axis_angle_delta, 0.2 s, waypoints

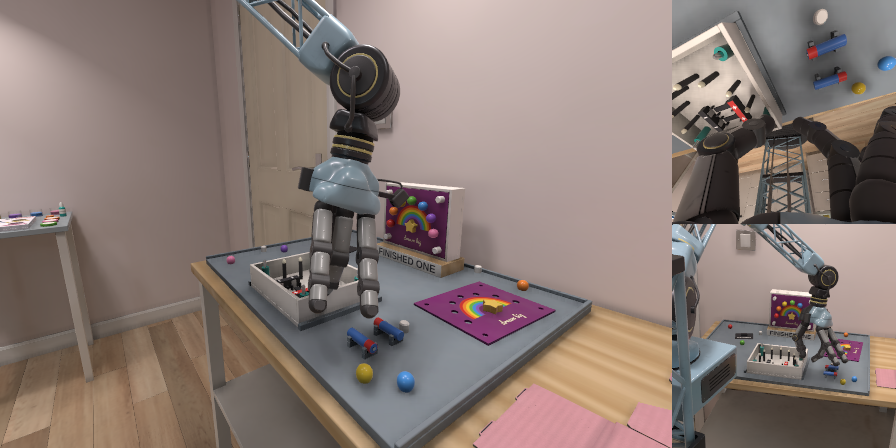R 685 -125 100, -23 4 -97, -20 -98 1, 23, tips 0 -25 176, 30 124 158, 0 22 179, -30 121 160. Camera 521 -548 280, 39 90 -22, 92 -40 -1

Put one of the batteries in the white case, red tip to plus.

position: 0.6 -2.1 -0.3; rotation: 0.00 -0.06 -1.00 16.5; gripper: 2.3; thumb: 0.0 0.0 0.0; index: 0.0 0.2 -0.1; middle: 0.0 0.0 0.0; ring: 0.0 0.4 -0.4
